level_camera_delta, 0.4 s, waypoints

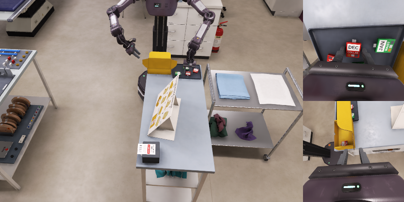R -98 1143 1594, 65 76 6, -6 12 -99, 35. L 349 1341 1610, -1 100 -5, -98 0 19, 54. Base. Camera 2181, 1 73 68, 100 -1 0

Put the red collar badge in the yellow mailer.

R500500500 L500501501500500500490 B500500500
